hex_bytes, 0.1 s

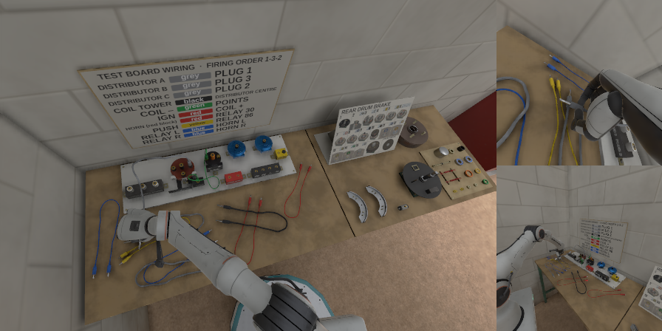R -319 954 142, -9 99 11, -100 -9 3, 0, tips 24 51 153, 26 80 156, 9 64 90, -14 60 80, -31 59 73. Base. Camera 989, 10 89 44, 99 -11 0

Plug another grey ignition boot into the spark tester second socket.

76C8267BA8467337FFFFF800800800800800800800800800800800800800800800800800800
